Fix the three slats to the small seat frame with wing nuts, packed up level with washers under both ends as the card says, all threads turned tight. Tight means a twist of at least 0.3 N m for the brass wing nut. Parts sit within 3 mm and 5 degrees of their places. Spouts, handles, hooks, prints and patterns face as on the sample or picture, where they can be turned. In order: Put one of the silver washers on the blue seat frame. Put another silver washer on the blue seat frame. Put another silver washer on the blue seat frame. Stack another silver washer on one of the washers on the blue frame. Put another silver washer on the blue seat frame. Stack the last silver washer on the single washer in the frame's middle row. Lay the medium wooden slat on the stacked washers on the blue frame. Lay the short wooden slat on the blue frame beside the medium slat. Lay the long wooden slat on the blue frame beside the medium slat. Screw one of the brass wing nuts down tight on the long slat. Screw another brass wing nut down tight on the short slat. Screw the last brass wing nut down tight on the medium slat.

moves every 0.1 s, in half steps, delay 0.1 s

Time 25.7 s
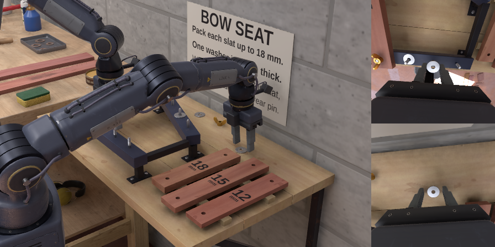C527 R536686573508599506560500420048e478610514 L447661560500600500560500420033e383558572

R496508498 L497512501
R498502499 L498516499
L498522499
L498524499
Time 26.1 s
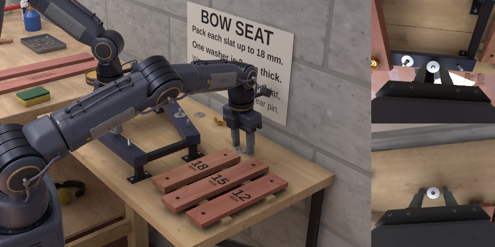C527 R535688573508599506559500420048e478611514 L446665560500600500560500420033e384559572

L498522499
L498516499
L498508499
hold
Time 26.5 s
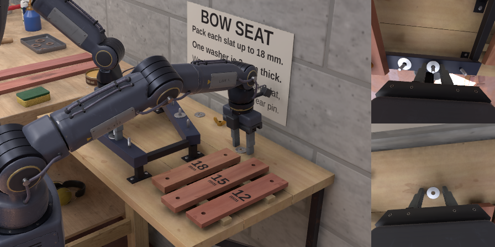C527 R535688573508599506559500420048e478611514 L446669560500600500560500420033e387560571

L498500499
hold
hold
R498500499500500500483 L498498499500500500512
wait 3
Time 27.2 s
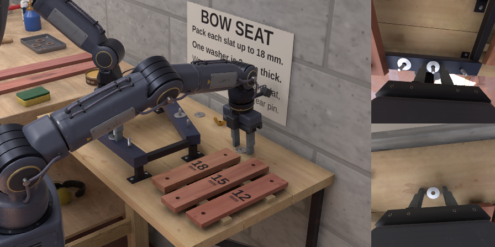C527 R535688573508599506559500420048e478611514 L446670560500600500560500420035e388560571

hold
hold
R497498501500500500497 L498498499
R497486501 L498486499
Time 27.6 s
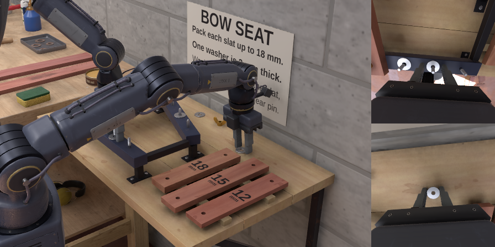C527 R536688573508599506559500420033e478611514 L446669560500600500560500420045e388560571

R496468500 L499468502501500498503
R488438498 L499448513
R477416496 L502438529
R459408496e484436475 L510450560501500498500
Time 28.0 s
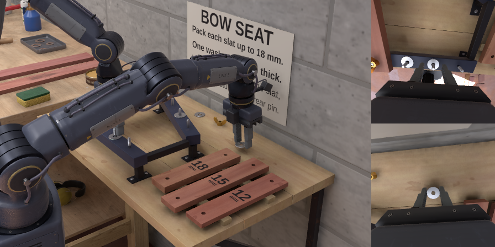C527 R535681573508599506559500420032e477607513 L447663561501600501560500420045e384558572

R438414493 L517470589502500496500
R419428490 L519486606503500495500
R406444488 L517494610505500496500
R399458485 L519498611505500496500
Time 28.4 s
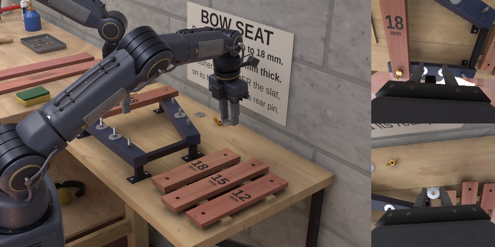C527 R523663571509599506559500420032e471590506 L450656579503600501560499420048e380558578

R394472485 L519500606505500496500
R391484486 L521500607506500494500
R392490484 L519498606504500493500
R390496485 L520498609504500493500
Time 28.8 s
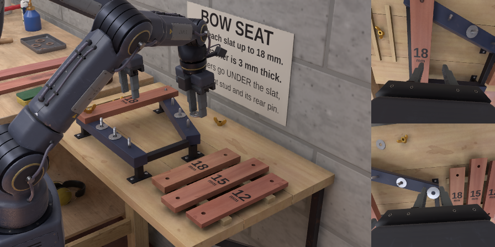C527 R500657568509599506559500420032e462575497 L455656603506600505560500420048e383562585

R388498484 L520500609506500494500
R392500484e469472481 L520500605506500494500
R392498484 L520500605506500494500
R393498487 L521502607506500494500
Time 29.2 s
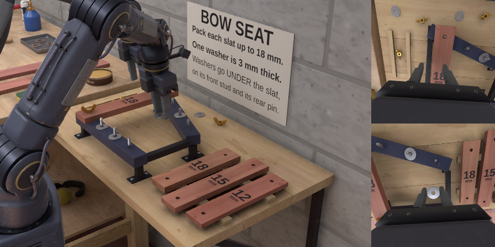C527 R476656565509599506559500420032e453566492 L460656627510599507560500420048e387567594

R394500485 L521504607504500493500
R411502488 L520510605504500493500
R426502489 L521518607506500494500
R455508494 L520528600505500496500
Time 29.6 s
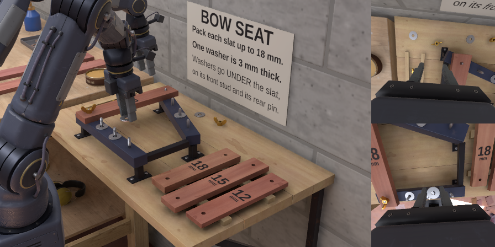C527 R454657562509599506559500420032e445561490 L464657651514598510559500420048e393577604

R478514495 L520538597505500496500
R493510496 L518554588506500494500
L513566571
L508566548503498495500
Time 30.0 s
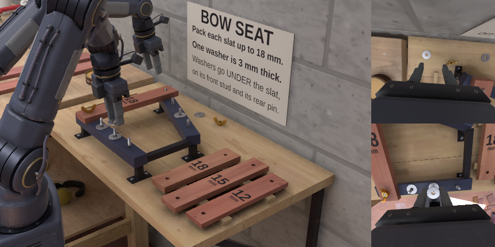C527 R448659562508599506559500420032e444561490 L469666672517598513559500419048e400594614

L506562526
L502544508
L500528500
L499512497
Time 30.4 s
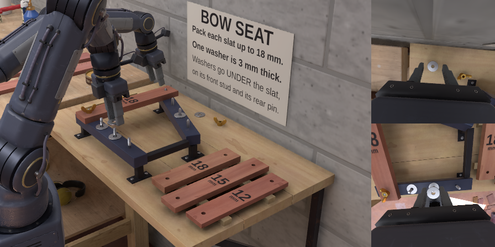C527 R448659562508599506559500420032e444561490 L470679680519597514560500420048e403606619

hold
hold
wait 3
R499500497 L500496496
hold
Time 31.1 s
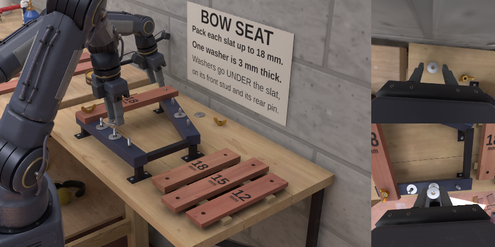C527 R448659562508599506559500420032e444561490 L470681680520597514560500420048e403607619

hold
hold
R499504497 L499508497
R500510496 L499520497
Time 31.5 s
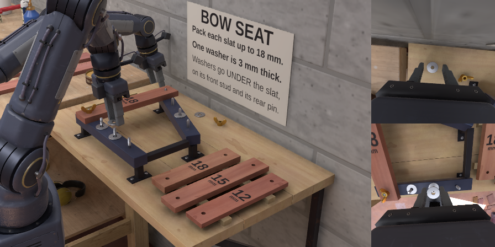C527 R448659562508599506559500420032e444561490 L471681680520597514560500420048e403607619

R500514496 L498524499
R499512497 L498520499
R498512499 L499514497
R498512499 L499510497
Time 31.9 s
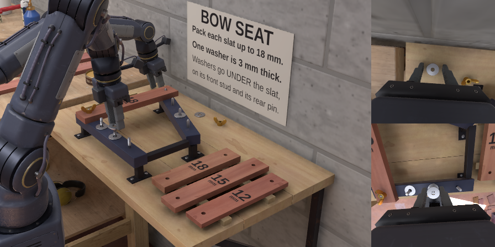C527 R448662561508599506559500420032e444561491 L471686680519597514560500420048e403609619

R499516497
R499520497
R499520497
R499518497
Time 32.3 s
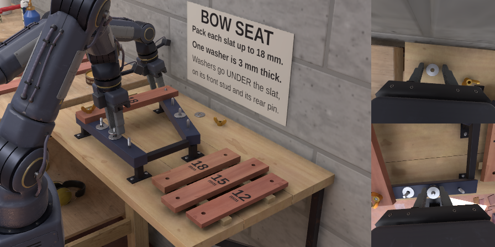C527 R448666561508599506559500420032e445562494 L471687680519597514560500420048e404610619

R500514500
R500508500
hold
hold
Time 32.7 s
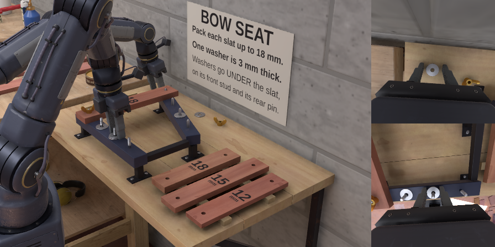C527 R448669561508599506559500420032e446563495 L471687680519597514560500420048e404610619

R499500497500500500513 L496502498500500500483
hold
hold
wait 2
R498498499
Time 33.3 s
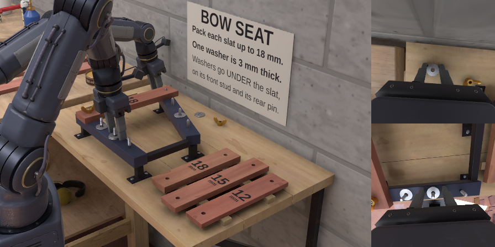C527 R448669561508599506559500420045e446563495 L470687680519597515560500420032e403610619

L501502494500500500497
hold
R499496497 L500500496
R499486497 L500488496
R500472496500500500525 L501472494
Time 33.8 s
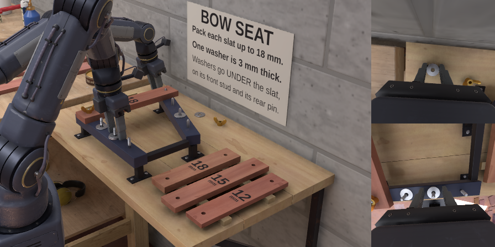C527 R448669561508599506560500420045e446563495 L470687680519597515560500420032e404609619

R508454490 L501442494
R519442483 L500420488
R539450462 L502408476
R561466442499500502500 L508410461
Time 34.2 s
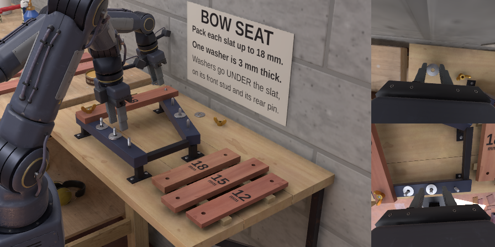C527 R450660560508599506559500420045e444560489 L471676679519597515560500420032e403604618

R574480431 L515424440
R577492430497500501500 L517448418
R578498429496500503500 L521468404
R578498429 L522488398
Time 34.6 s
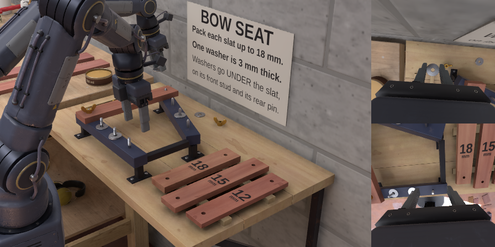C527 R465655546507600505559500420070e444559476 L474660667519597515560500420032e401591610

R577500430499500502500 L522498398
R577500430498500504500 L522498398
R577502430496500503500 L524498399
R577504430 L524498399
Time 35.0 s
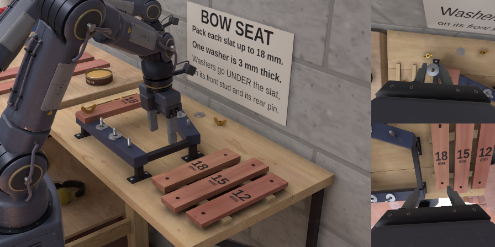C527 R482655531504600504560500420070e445560469 L479659645519597515560500420032e401581600

R574508431497500501500e521514482 L522498402
R577512430 L519498403
R576520432499500502500 L516500417
R570528436498500504500 L514498437
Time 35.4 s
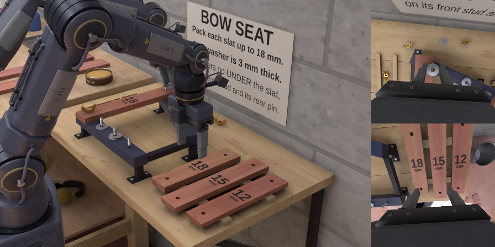C527 R500657516503600502560500420070e449562465 L484659623519597515560500420032e403576590

R565540440 L510500457
R557550449497502501500 L503500474
R541556463 L500498488
R523554479498500499500
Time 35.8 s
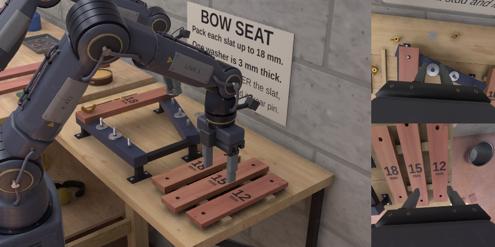C527 R515666503500600501559500419070e458568464 L486659613519597515560500420032e404575585

R508540489
R499524497
R497510501
R497500501500500500500
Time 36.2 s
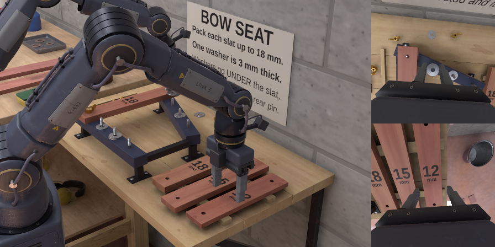C527 R518675500500600500559500420070e463572465 L487659612519597515560500420032e404575585

hold
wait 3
L496500503
R496498503
L495500502
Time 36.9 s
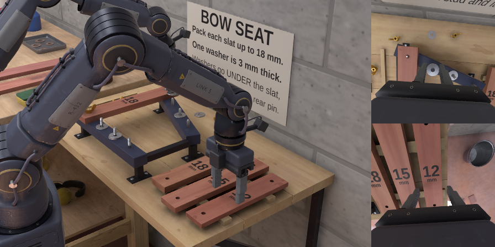C527 R518675500500600500559500420070e463572465 L487659613519597515560500420032e404575585

hold
L497498501
hold
L497502501500502500500
L497508501
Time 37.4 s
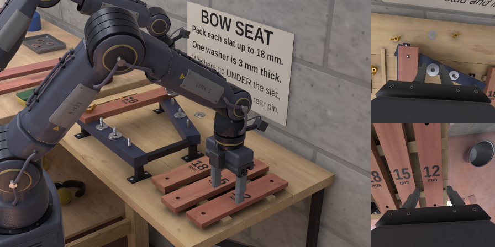C527 R518675500500600500559500420070e463572465 L486659613519597515560500420032e404575585

L497512501
L497512501
L497510501
L497510501
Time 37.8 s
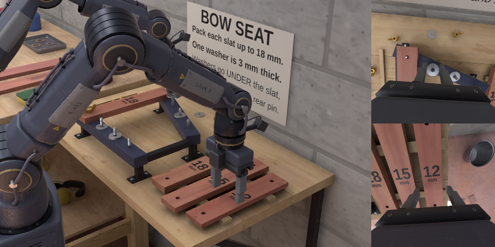C527 R518675500500600500559500420070e463572465 L486662613519597515559500419032e404575585

L497512501
L497516501
L497520501
L497520501
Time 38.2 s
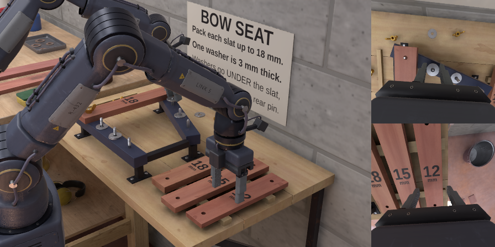C527 R518675500500600500559500420070e463572465 L486665613519597515559500419032e405576585

L498516499
L498510499
L497504501
hold
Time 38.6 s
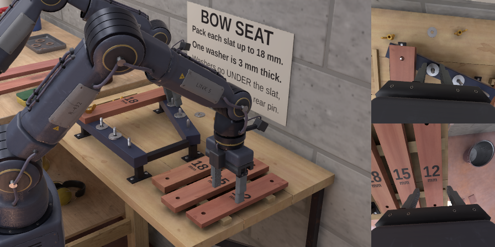C527 R518675500500600500559500420070e463572465 L486669613519597515559500419032e407578586

hold
hold
L497498501500500500513
hold
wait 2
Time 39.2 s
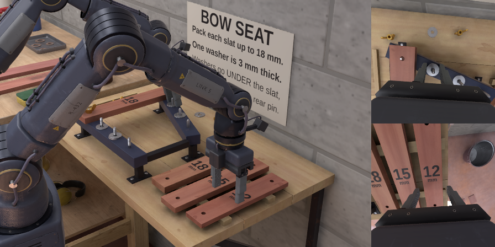C527 R518675500500600500559500420070e463572465 L486669613519597515559500419034e407578586

hold
hold
L498492499
L498480499
L499464502500500500503
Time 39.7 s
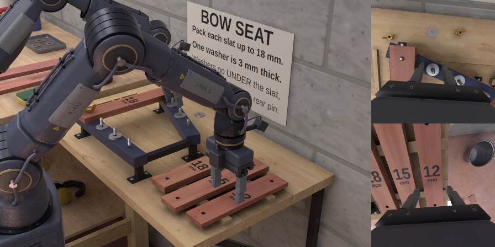C527 R518675500500600500559500420070e463572465 L486668613519597515559500419045e407578586

L501448503
L510450510
L525466525
L541488541
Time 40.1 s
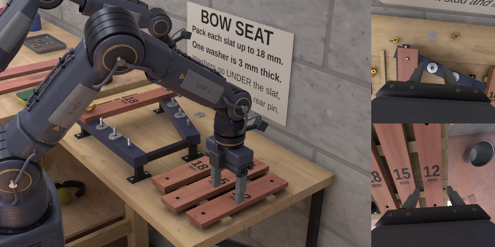C527 R518675500500600500559500420070e463572465 L488659614519597515559500419048e405576585

L559498555
L564510558
L556528551
L542548539
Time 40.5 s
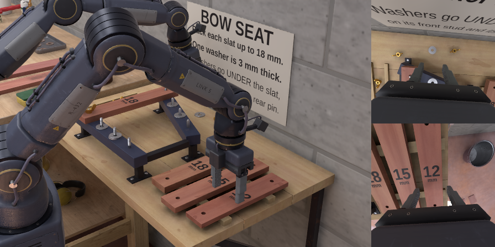C527 R518675500500600500559500420070e463572465 L500658625519597514559501419048e415590590

L530570528
L517576519
L508570511
L503550504
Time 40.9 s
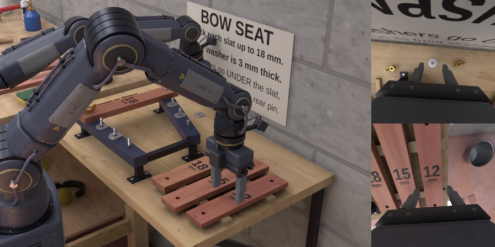C527 R518675500500600500559500420070e463572465 L507673631518597514559501419048e424609593

L497534501
L497516501
hold
hold
